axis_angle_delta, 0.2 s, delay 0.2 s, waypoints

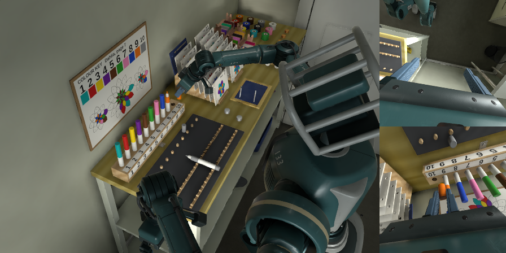R 598 -277 151, 50 0 -86, 0 100 1, 17. L 295 343 259, 0 0 -100, 0 100 0, 110. Base. Camera 61 661 1022, 33 -63 -70, -88 -47 0

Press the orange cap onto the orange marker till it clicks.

right position: 3.6 0.7 2.8; rotation: -0.28 -0.91 -0.31 0.4; gripper: 0.0
left position: 0.0 0.0 0.0
base: 0.0 0.0 0.0
